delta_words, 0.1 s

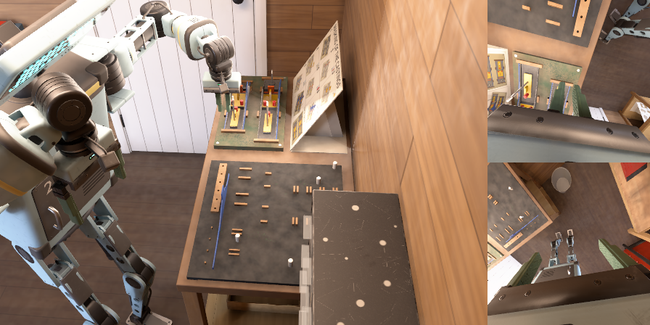R -290 632 571, 0 100 0, -47 0 -88, 110. L -106 947 1213, 0 100 0, -100 0 10, 16. Base. Camera 1124, -3 70 71, 100 5 0

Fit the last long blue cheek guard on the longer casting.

R down 1 tipaway 0 L down 5 near 56 tipaway 0 B500500500
